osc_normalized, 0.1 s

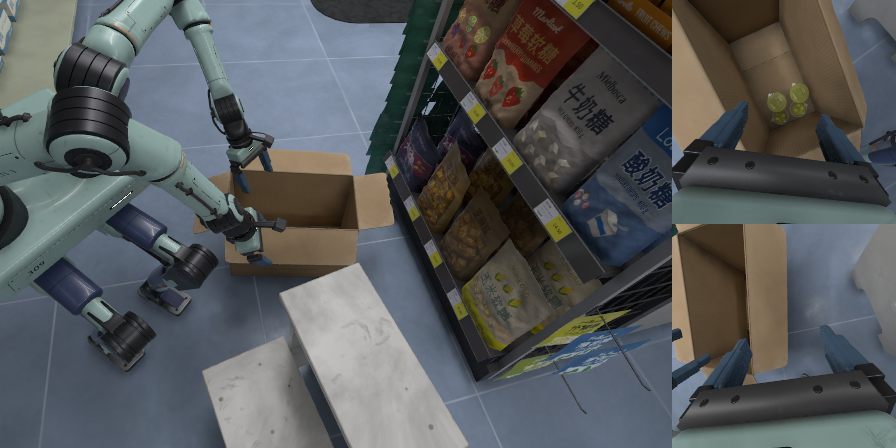R 285 228 404, 12 43 -90, 64 -72 -26, 94. L 120 431 353, 36 1 -93, -3 -100 -3, 94. Camera 620 -229 1259, -20 57 -80, 86 48 13

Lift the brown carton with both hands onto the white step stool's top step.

[-0.041, 0.081, -0.054, -0.040, -0.086, -0.057, -1.00, -0.007, 0.122, 0.002, 0.066, -0.043, 0.055, -0.99]
